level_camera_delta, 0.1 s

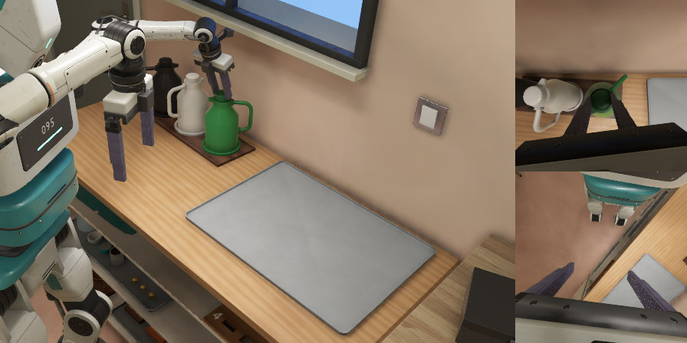R -225 673 985, 0 100 0, 25 0 97, 128. L -74 883 1695, 20 94 27, 81 0 -59, 44. Base. Camera 1107, 3 58 82, 100 -5 0

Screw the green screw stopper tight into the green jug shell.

R500500500500500500500 L499500500500546500491 B500500500
